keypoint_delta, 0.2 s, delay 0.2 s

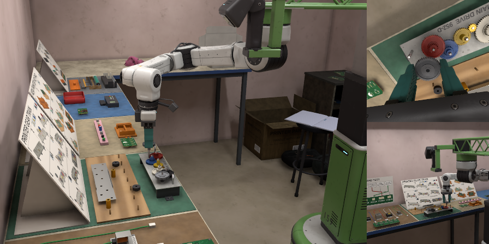R -111 529 1272, 0 100 0, 6 0 -100, 42. Base. Camera 626, 1 34 94, 100 -2 0

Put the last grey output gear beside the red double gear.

R500506500500500490499499510 B500500500
